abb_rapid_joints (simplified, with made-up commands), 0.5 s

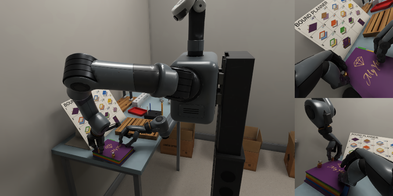R joints 8 43 -74 112 -65 -49 128, 398 28 56, 46 51 -73, 86 -5 51, 18, tips 17 30 123, 25 65 125, 6 65 125, -13 40 66. L joints 98 57 -123 107 -138 20 -104, 502 107 55, -1 -1 -100, -84 55 0, 24, tips 17 -27 123, 25 -67 124, 6 -67 125, -13 -40 66. Torso joints 731. Base. Camera -21 820 639, 31 -88 -35, -95 -31 -5
T_ROB_R: MoveAbsJ [7.9,42.9,-74.4,112.1,-64.9,-49.5,128.2], v10, fine, tool0;
T_ROB_R: g_MoveTo 18.5;
T_ROB_R: Set_thumb [17.4,29.8,123.0];
T_ROB_R: Set_index [25.1,64.8,124.9];
T_ROB_R: Set_middle [5.6,64.7,124.7];
T_ROB_R: Set_ring [-13.1,40.4,66.4];
T_ROB_L: MoveAbsJ [97.6,56.7,-123.3,107.4,-138.0,19.7,-103.7], v10, fine, tool0;
T_ROB_L: g_MoveTo 23.7;
T_ROB_L: Set_thumb [16.6,-26.8,123.3];
T_ROB_L: Set_index [25.3,-66.8,124.3];
T_ROB_L: Set_middle [5.6,-67.3,124.7];
T_ROB_L: Set_ring [-13.1,-40.0,66.3];
Set_torso [731.3];
Set_base [0.0,0.0,0.0];

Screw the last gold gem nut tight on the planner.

T_ROB_R: MoveAbsJ [7.8,42.5,-74.8,110.7,-65.2,-49.2,128.8], v20, fine, tool0;
T_ROB_R: g_MoveTo 43.7;
T_ROB_R: Set_thumb [10.3,4.7,124.0];
T_ROB_R: Set_index [24.8,64.7,125.2];
T_ROB_R: Set_middle [5.6,64.9,124.7];
T_ROB_R: Set_ring [-13.2,40.4,66.6];
T_ROB_L: MoveAbsJ [85.8,48.9,-105.2,106.5,-133.5,68.4,-63.7], v150, fine, tool0;
T_ROB_L: g_MoveTo 23.9;
T_ROB_L: Set_thumb [16.6,-26.2,124.1];
T_ROB_L: Set_index [25.7,-66.3,124.3];
T_ROB_L: Set_middle [5.6,-67.0,124.5];
T_ROB_L: Set_ring [-13.1,-40.0,66.4];
Set_torso [732.2];
Set_base [0.1,0.0,0.0];
